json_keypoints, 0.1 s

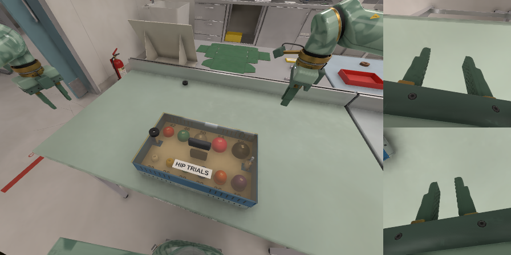R 611 -253 162, 0 -1 -100, 94 -33 0, 24. L 545 592 108, 0 0 -100, 94 -33 0, 50. Base. Camera 192 12 456, 64 9 -76, 14 -99 0
{"right": {"points": [610.4, -252.0, 281.5, 590.0, -245.5, 161.4, 631.3, -260.0, 161.6]}, "left": {"points": [544.4, 592.1, 227.6, 577.7, 580.1, 107.8, 512.0, 603.1, 107.4]}, "base": [0.0, 0.0, 0.000]}

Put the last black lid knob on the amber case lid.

{"right": {"points": [610.3, -252.5, 281.5, 589.9, -245.9, 161.4, 631.2, -260.5, 161.5]}, "left": {"points": [544.4, 591.6, 227.9, 577.7, 579.7, 108.0, 512.0, 602.7, 107.7]}, "base": [2.7, 25.3, -0.103]}
